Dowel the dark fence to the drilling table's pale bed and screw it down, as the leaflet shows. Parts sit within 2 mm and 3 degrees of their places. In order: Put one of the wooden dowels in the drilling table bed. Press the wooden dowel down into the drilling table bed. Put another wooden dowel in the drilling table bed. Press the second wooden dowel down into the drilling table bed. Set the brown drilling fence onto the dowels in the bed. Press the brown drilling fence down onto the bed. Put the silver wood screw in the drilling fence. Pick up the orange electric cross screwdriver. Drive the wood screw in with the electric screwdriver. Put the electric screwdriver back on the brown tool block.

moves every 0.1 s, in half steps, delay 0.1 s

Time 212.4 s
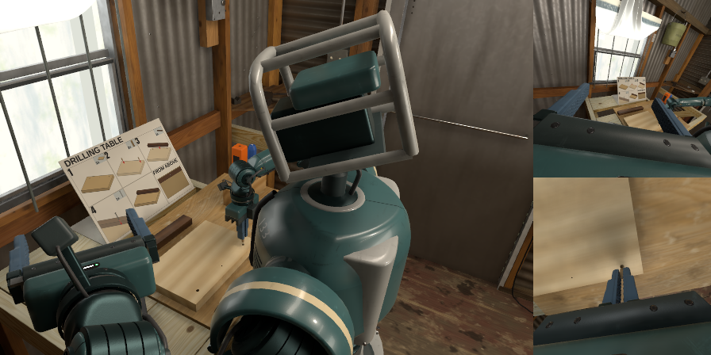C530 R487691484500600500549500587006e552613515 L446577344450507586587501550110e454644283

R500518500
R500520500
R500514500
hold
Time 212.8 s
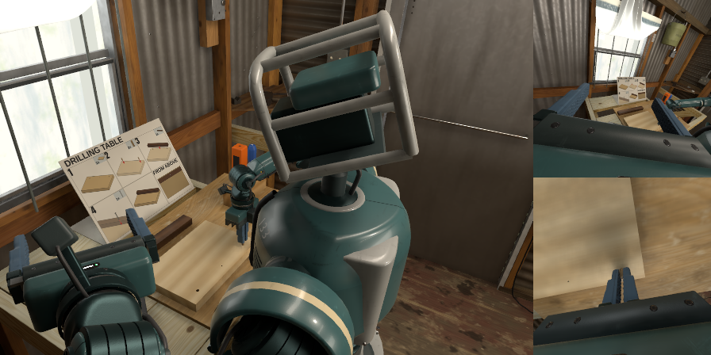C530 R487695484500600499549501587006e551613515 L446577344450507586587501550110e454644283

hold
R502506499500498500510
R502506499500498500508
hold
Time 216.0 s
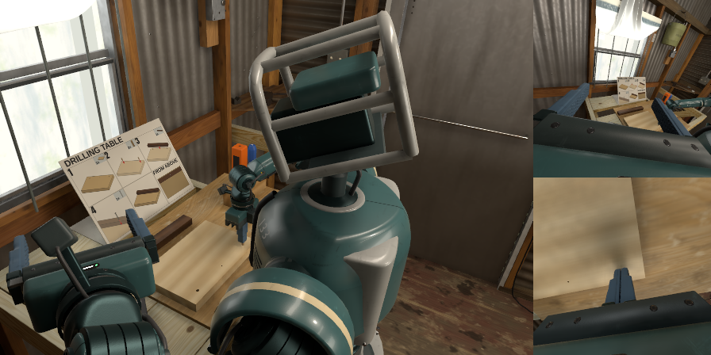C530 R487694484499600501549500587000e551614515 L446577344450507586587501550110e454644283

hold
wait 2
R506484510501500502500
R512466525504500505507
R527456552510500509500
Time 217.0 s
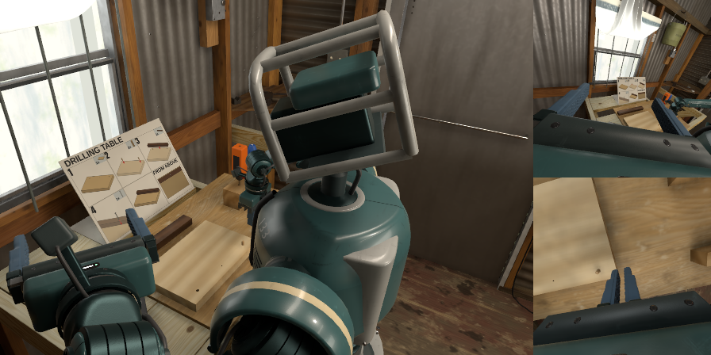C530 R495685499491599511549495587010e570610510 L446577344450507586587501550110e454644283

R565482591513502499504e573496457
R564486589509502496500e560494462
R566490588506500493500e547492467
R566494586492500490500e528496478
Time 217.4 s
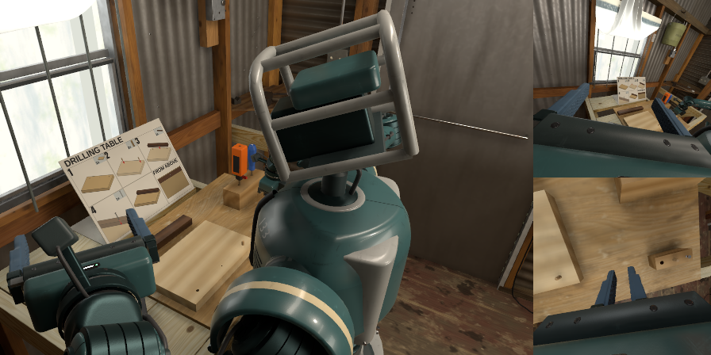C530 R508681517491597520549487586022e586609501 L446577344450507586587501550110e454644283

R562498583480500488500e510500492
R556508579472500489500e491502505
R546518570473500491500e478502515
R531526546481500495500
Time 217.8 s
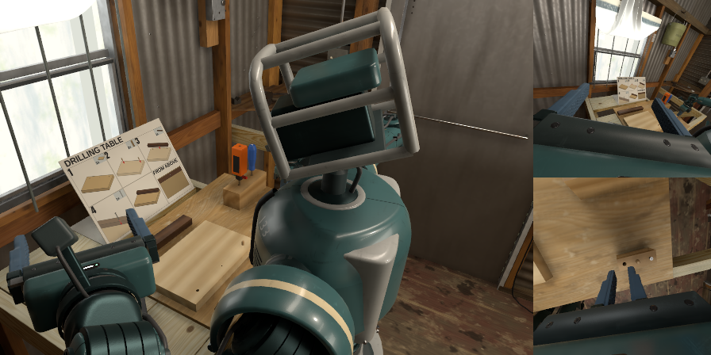C530 R522681534497600509549493587022e590608499 L446577344450507586587501550110e454645284

R513530523490500497500
R503522507
hold
hold
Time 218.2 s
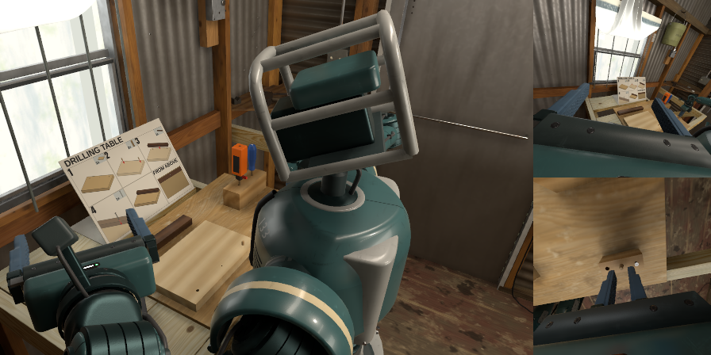C530 R526686541500600499549501587022e586609502 L446577344450507586587501550110e454644283

R500500500
hold
hold
R499516498
R499530496501500502500
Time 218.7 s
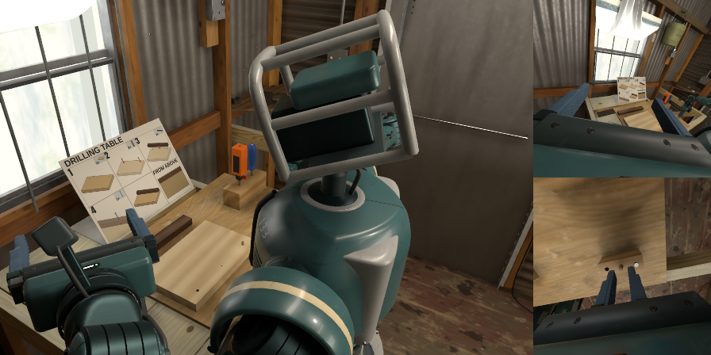C530 R526687541500600500549500587022e586609502 L446577344450507586587501550110e454645283

R499536498
R500530500
hold
R500506500
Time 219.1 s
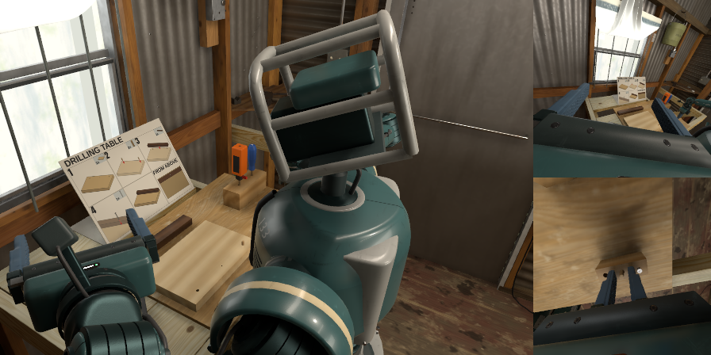C530 R525693540499600500549501587022e584609503 L446577344450507586587501550110e454645283

hold
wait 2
R500500500500500500479
hold
hold
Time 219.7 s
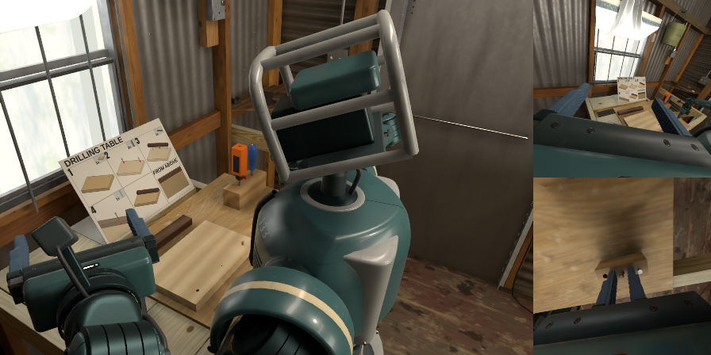C530 R525694540499600500549501587015e584609503 L446577344450507586587501550110e454645283

hold
hold
hold
R500494500
R500488500
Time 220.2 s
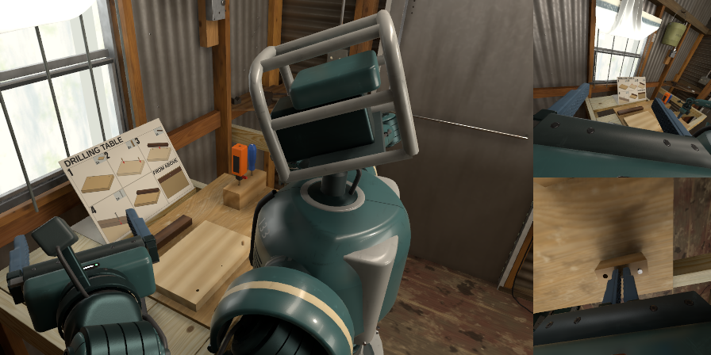C530 R525694540499600500549501587006e584609503 L446577344450507586587501550110e454645283

R500480500
R500472500
R493468492502500499500e510504494
R482470475507500502500
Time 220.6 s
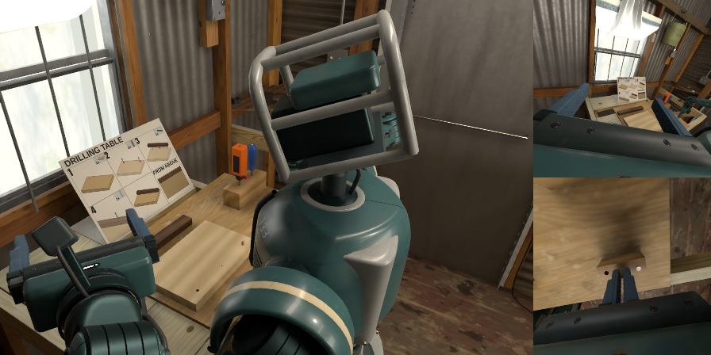C530 R525691540499600500549501587006e585608502 L446577344450507586587501550110e454645283

R464474456512500504500
R447480435519500505500
R434486423523500508500
R430492418524500512500e488504509
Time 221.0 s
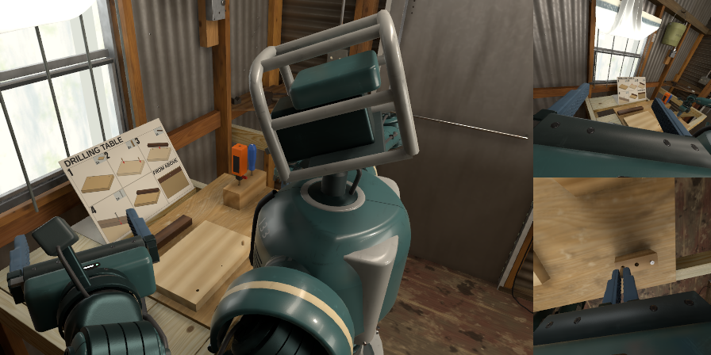C530 R519684532497600509549494587006e587608501 L446577344450507586587501550110e454645283

R429496416520500514500e479510517
R427498412514500514500
R429500410502500512500
R433502406491500505500
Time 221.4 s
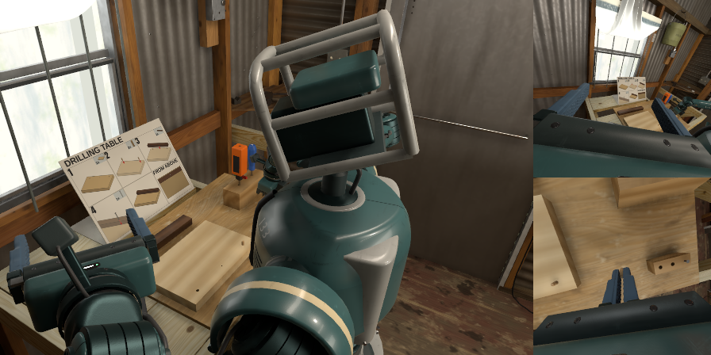C530 R504683515488597523549485586006e582609504 L446577344450507586587501550110e454644283

R435504405488500502500
R435504403488498502500
R435504405488498502500
R436504400488498502500
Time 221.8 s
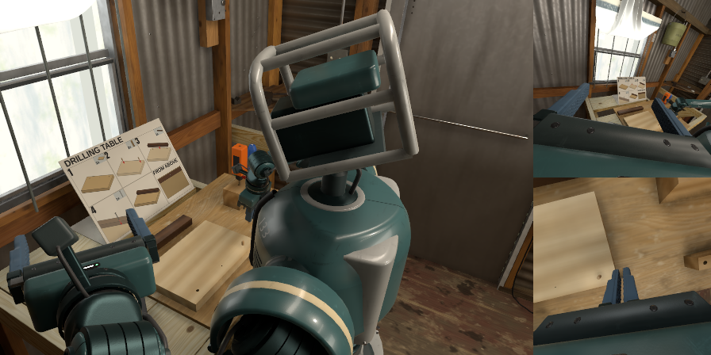C530 R490683495485597517550492586006e566611512 L446577344450507586587501550110e454645283

R438504402490500502500
R438504402490500502500e381510509
R442504400489500500500e377508498
R446502399490500495500e373508487
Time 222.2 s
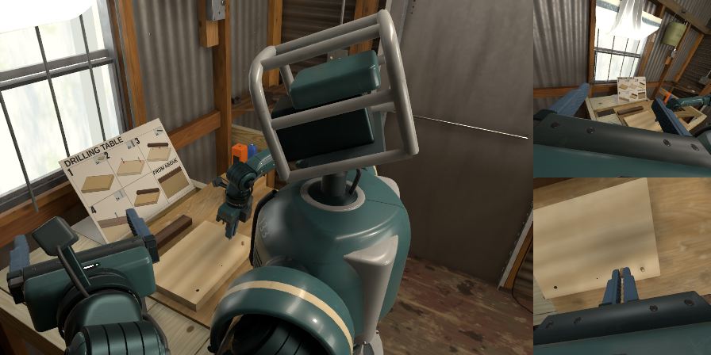C530 R478684477484598511549498587006e542613516 L446577344450507586587501550110e454645283

R450504397489500489500e370512475
R454504398490500485500e372514462
R459506400492500484500e381512454
R465508400494500485500
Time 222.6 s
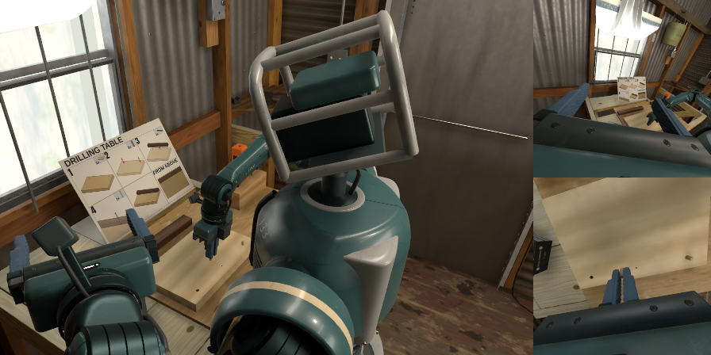C530 R466685454491600503549502587006e515616511 L446577344450507586587501550110e454645283

R475516420498500488500
R485526450497500493500
R494526479
hold
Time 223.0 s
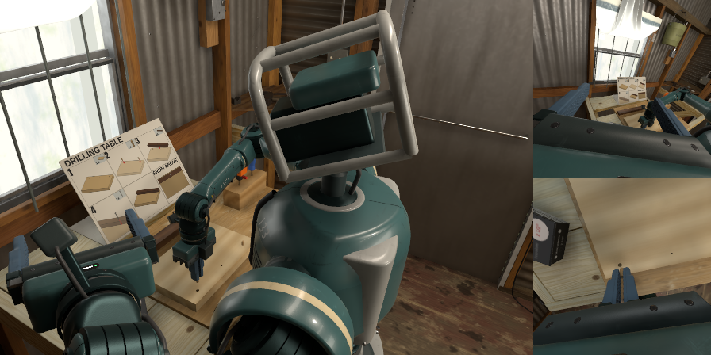C530 R460687438499600501549500587006e497619502 L445577344450507586587501550110e454644283

R500502500
R500500500
hold
hold
R503506501
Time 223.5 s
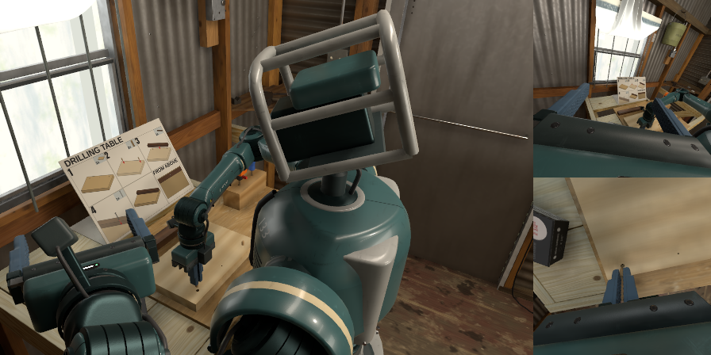C530 R460690436500600500550500587006e496620501 L446577344450507586587501550110e454645283

R503514501502500499500
R503516501
R500516500
R500518500
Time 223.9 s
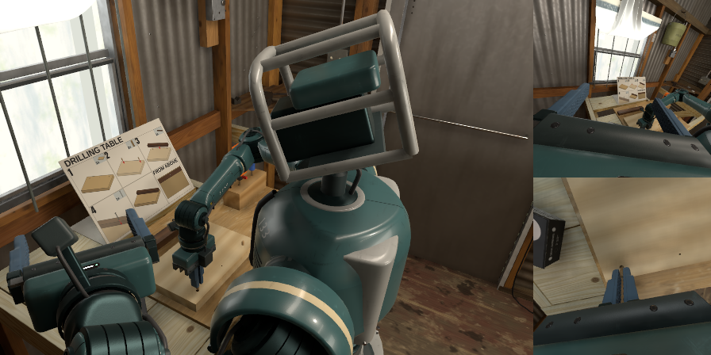C530 R460692437500600501550499587006e496621501 L446577344450507586587501550110e454645283

R500520500
R500514500
hold
hold
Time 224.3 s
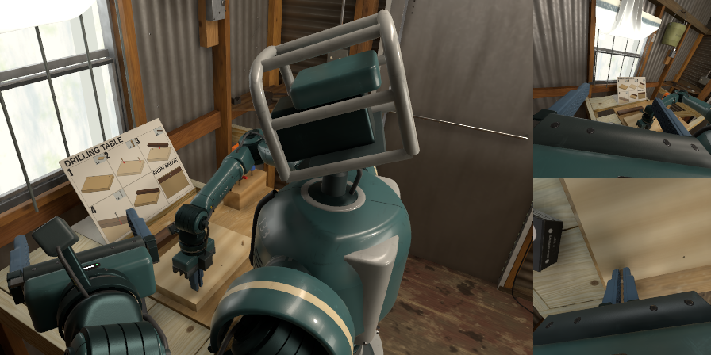C530 R460695437500600501550499587006e496623500 L446577344450507586587501550110e454645283

hold
R502504499500500500510
R500504500500500500508
hold
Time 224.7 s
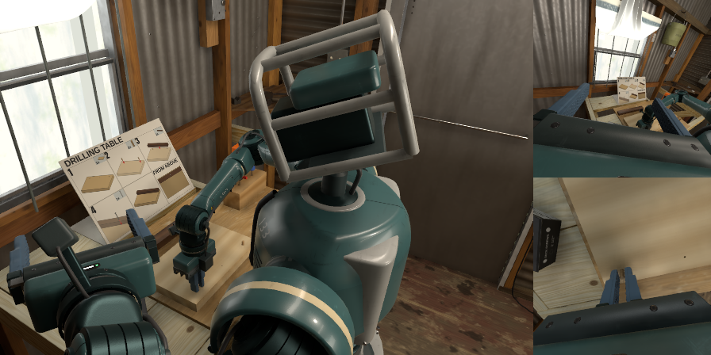C530 R460696437500600501550499587015e496623500 L446577344450507586587501550110e454645283

hold
R500494500
R500480500
R498466501
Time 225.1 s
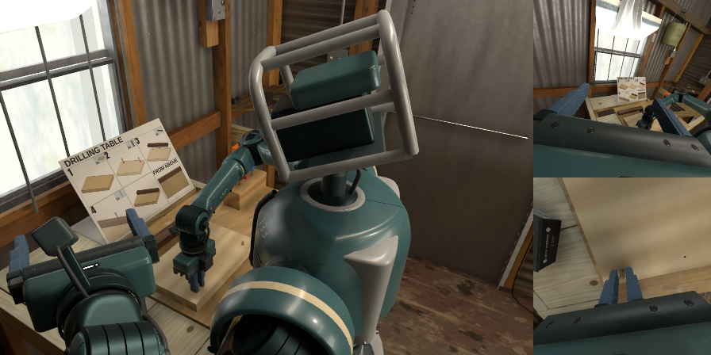C530 R460695437500600501550499587014e496623500 L446577344450507586587501550110e454645283

R498474501
R500490500
hold
hold
R500500500500500500486
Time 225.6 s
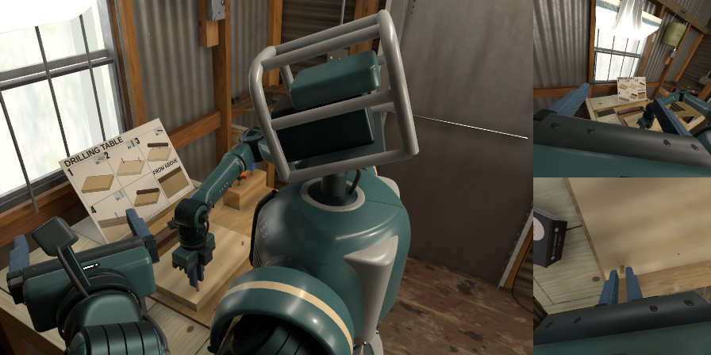C530 R460691437500600501550500587014e496621501 L446577344450507586587501550110e454645283

hold
hold
hold
R500502500
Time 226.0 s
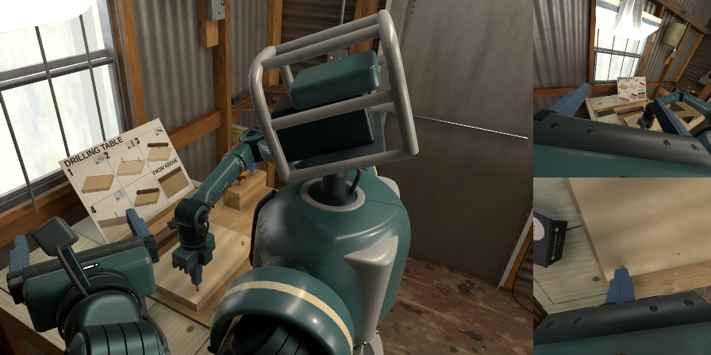C530 R460691437500600501549500587000e496621501 L446577344450507586587501550110e454645283

R500512500
R500522500
R500528500
R500534500e496510495
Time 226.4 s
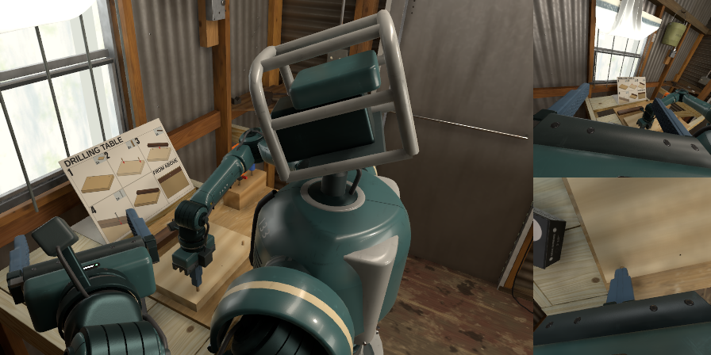C530 R460692437500600501550500587000e496622501 L446577344450507586587501550110e454644283

R501538502
R501538502
R501536502
hold
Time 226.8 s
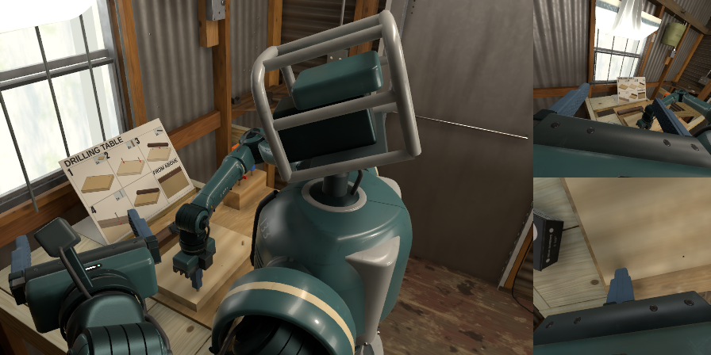C530 R460694437499600501550500587000e496622500 L446577344450507586587501550110e454645284

hold
hold
hold
hold
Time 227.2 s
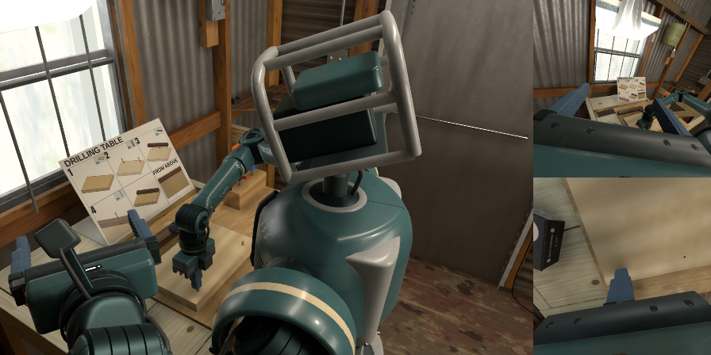C530 R460694436499600500549500587000e496622500 L446577343450507586587501550110e454645283

R505512502
R503486507500496500510
R483460524502482510506
R461440543503466520512
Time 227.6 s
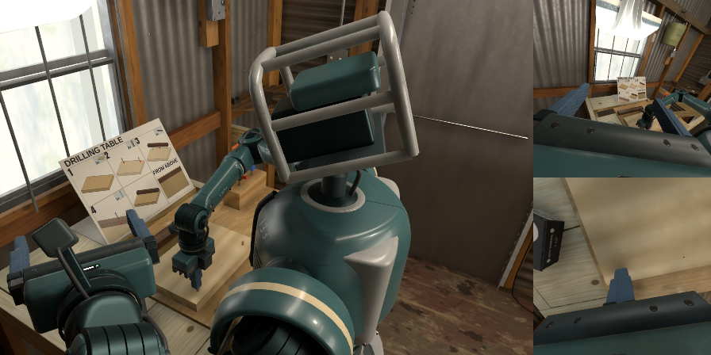C530 R460694437500600501549500587002e496622501 L445577344450507586587501550110e454645283

R447446557508456527500
R440462562510450526523
R440474562512448521500
R444482560516446513518e520478512
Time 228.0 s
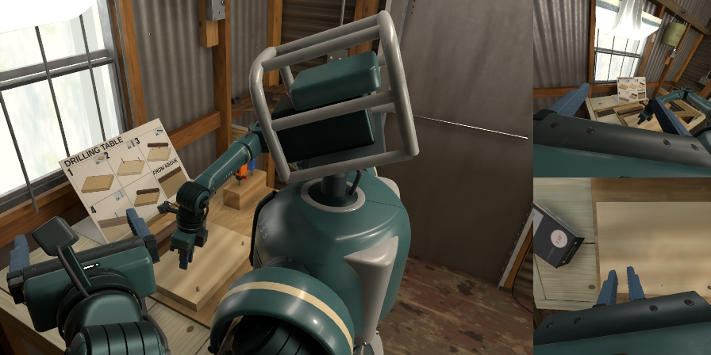C530 R450683447482598503521501598023e503615506 L446577344450507586587501550110e454644283

R447488561517444506500e508476505
R447494561520444501514
R448500559518444497500
R450504558518444497504
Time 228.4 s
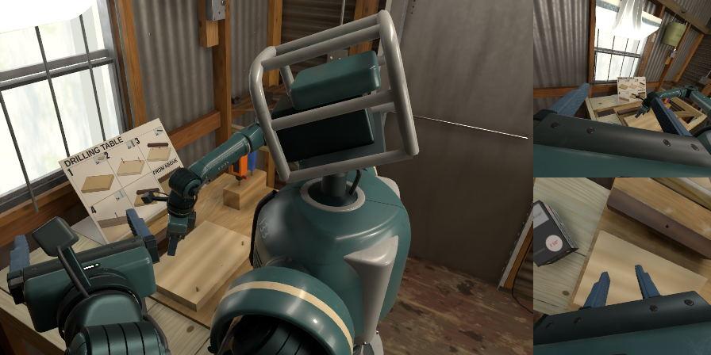C530 R439681460475597506482490598050e506611508 L446577344450507586587501550110e454645283

R450508560517444493500
R451512562515444490500
R453520561509444484500
R459528561503448475500
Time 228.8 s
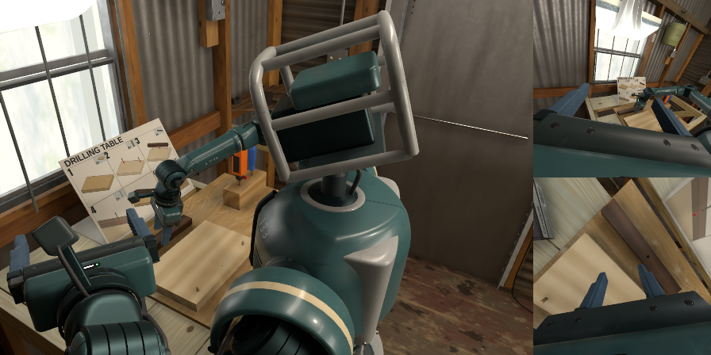C530 R428682473478597508445481581054e503611506 L446577344450507586587501550110e454644283

R464534561499452470500
R466540556495458470500
R479544540494470479500
R489542521498484490500
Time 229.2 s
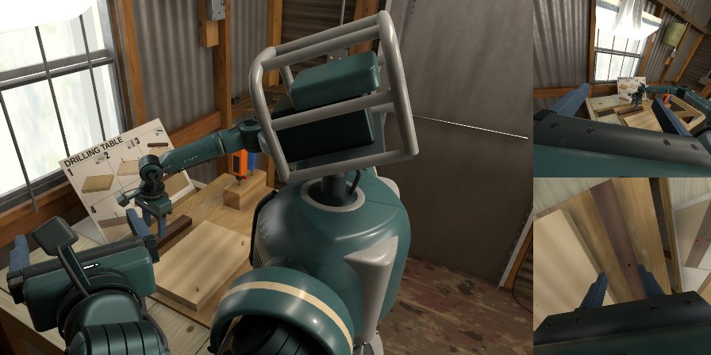C530 R420689486496600502418495557054e494614500 L446577344450507586587501550110e454644283

R497526510501494497500
hold
hold
hold
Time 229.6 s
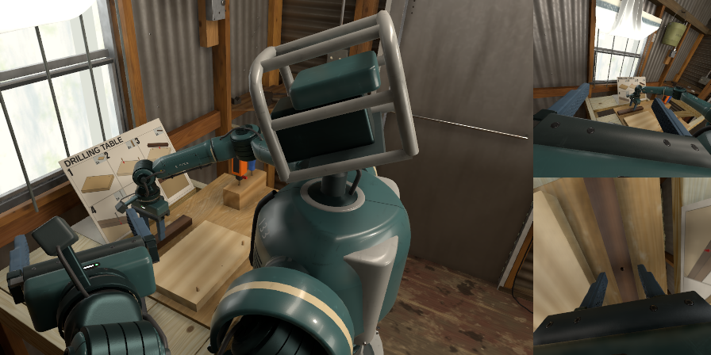C530 R419694488500600500414500551054e491618497 L446577344450507586587501550110e454644283

hold
R501514502498498501500
R501528504497498499500
R501534502
R500532500
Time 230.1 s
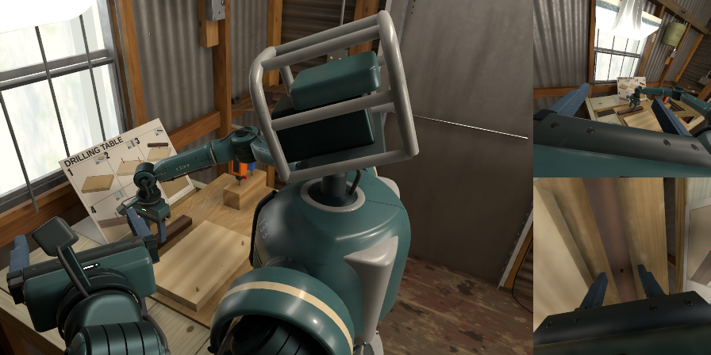C530 R419698489501600499414501551054e490619497 L446577344450507586587501550110e454644283

R500528500
R502526499
R500516500
hold
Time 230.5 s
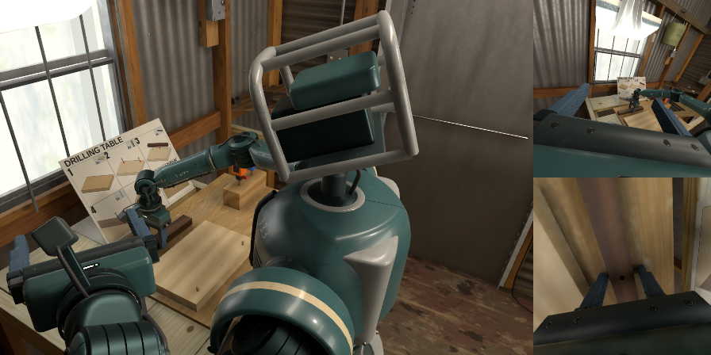C530 R419704488501600499414501551054e489623495 L446577344450507586587501550110e454644283

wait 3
R500500500500500500460
R500500500500500500460
R500500500500500500460
R500500500500500500460
